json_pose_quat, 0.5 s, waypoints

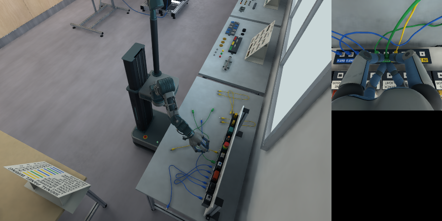R 581 -370 113, 75 -3 -66, 49 69 53, 11, tips 0 -20 157, 21 0 156, 0 11 153, -12 0 153. Base. Camera 587 -1026 1385, -25 54 -81, 91 42 -1
{"arm": {"position": [0.581, -0.370, 0.113], "rotation": [0.383, 0.366, 0.835, 0.152], "gripper": 0.011, "thumb": [0.000, -0.020, 0.157], "index": [0.021, 0.000, 0.156], "middle": [0.000, 0.011, 0.153], "ring": [-0.012, 0.000, 0.153]}, "base": [0.000, 0.000, 0.000]}

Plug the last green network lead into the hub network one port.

{"arm": {"position": [0.628, -0.376, 0.082], "rotation": [0.386, 0.353, 0.838, 0.155], "gripper": 0.000, "thumb": [0.000, -0.014, 0.155], "index": [0.011, 0.002, 0.152], "middle": [0.000, 0.008, 0.152], "ring": [-0.010, 0.000, 0.153]}}
